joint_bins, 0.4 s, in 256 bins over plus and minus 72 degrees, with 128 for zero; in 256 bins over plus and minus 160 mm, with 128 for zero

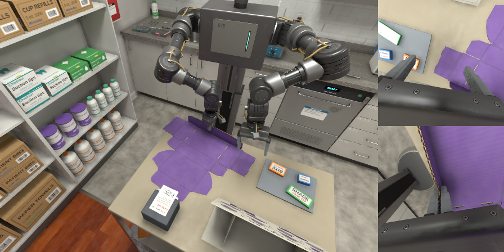R joints 79 -1 -115 101 -66 -11 -63, 369 -12 49, -7 2 -100, 95 -29 -8, 3. L joints 103 21 -123 102 -67 -6 -17, 553 223 182, 19 15 -97, -10 -98 -17, 105. Torso joints 903. Base. Camera 1163 140 895, -65 -23 -72, -34 94 1

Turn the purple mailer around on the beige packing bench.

121 139 137 110 136 157 119 1 128 128 128 128 128 128 128 243 128 128 128 128
